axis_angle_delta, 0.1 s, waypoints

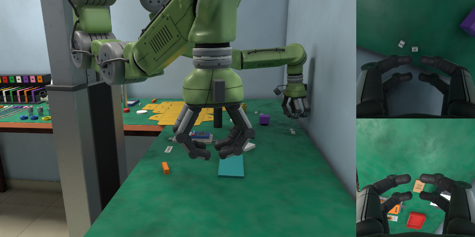R 450 -429 201, 0 0 -100, 90 44 0, 14, tips 18 -15 130, 18 15 130, -18 14 130, -18 -14 130. L 596 380 56, 7 5 -100, -53 85 0, 10, tips 18 13 131, 18 -13 131, -18 -13 131, -18 13 131. Base. Camera 562 -882 398, -34 90 -27, 94 34 -3

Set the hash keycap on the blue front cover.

right position: 0.1 -0.1 -0.1; gripper: 1.4; thumb: 0.0 -0.1 0.0; index: 0.0 0.0 0.1; middle: 0.0 0.0 0.0; ring: 0.0 0.0 0.0
left position: 0.2 0.0 -2.3; rotation: 0.10 -0.33 -0.94 0.1; gripper: 1.6; thumb: 0.0 0.3 0.0; index: 0.0 -0.3 0.0; middle: 0.0 -0.2 0.0; ring: 0.0 0.3 0.0
base: -0.1 0.0 0.0
